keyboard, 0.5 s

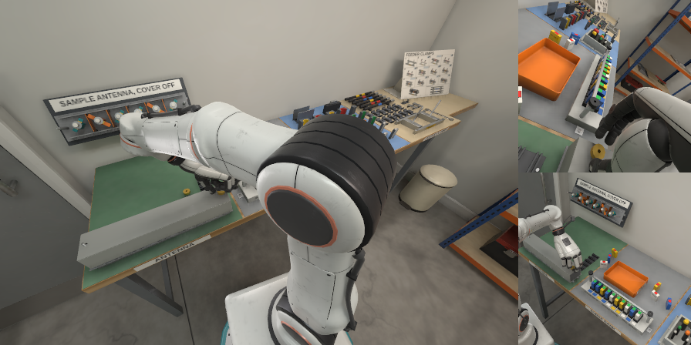R -132 497 423, 2 100 1, 95 -2 30, 33, tips 21 40 177, 33 94 178, 9 94 178, -14 57 94, -30 55 84. Base. Camera 611, 0 71 70, 100 0 0

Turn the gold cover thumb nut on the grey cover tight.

> d1 s1 q56
